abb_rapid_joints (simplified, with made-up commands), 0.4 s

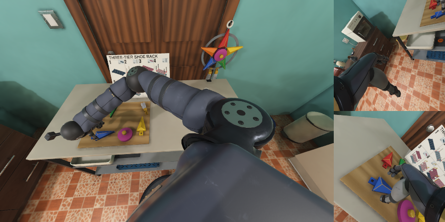R joints 83 8 -111 80 -130 82 -63, 587 -24 59, 0 0 -100, 84 -54 1, 71, tips 15 3 125, 24 90 126, 6 90 125, -10 41 66, -21 39 59. L joints -26 43 43 144 57 -91 15, 333 382 189, 0 0 -100, -100 0 0, 96, tips 15 12 123, 21 -106 124, 4 -106 125, -13 -107 122, -28 -104 102. Torso joints 682. Base. Head -49 52. Camera 99 -57 626, 40 -46 -79, -76 -65 0
T_ROB_R: MoveAbsJ [82.6,7.6,-110.5,80.3,-129.7,82.3,-63.0], v10, fine, tool0;
T_ROB_R: g_MoveTo 71.2;
T_ROB_R: Set_thumb [15.2,3.3,124.7];
T_ROB_R: Set_index [23.8,89.6,125.8];
T_ROB_R: Set_middle [6.2,89.5,125.1];
T_ROB_R: Set_ring [-9.9,40.6,66.2];
T_ROB_R: Set_little [-21.2,38.7,59.1];
T_ROB_L: MoveAbsJ [-25.9,43.0,43.2,143.8,56.9,-90.7,14.7], v10, fine, tool0;
T_ROB_L: g_MoveTo 96.0;
T_ROB_L: Set_thumb [15.0,12.0,123.1];
T_ROB_L: Set_index [21.1,-105.6,124.2];
T_ROB_L: Set_middle [4.0,-106.2,125.3];
T_ROB_L: Set_ring [-12.6,-106.9,121.5];
T_ROB_L: Set_little [-28.2,-104.4,102.2];
Set_torso [681.6];
Set_base [0.0,0.0,0.0];
Set_head [-49.4,52.3];

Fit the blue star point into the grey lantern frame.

T_ROB_R: MoveAbsJ [80.6,7.0,-111.4,78.5,-130.8,80.6,-62.5], v60, fine, tool0;
T_ROB_R: g_MoveTo 63.2;
T_ROB_R: Set_thumb [15.2,6.8,124.7];
T_ROB_R: Set_index [23.8,86.5,125.8];
T_ROB_R: Set_middle [6.2,85.0,125.1];
T_ROB_R: Set_ring [-9.9,40.6,65.7];
T_ROB_R: Set_little [-20.7,38.8,58.7];
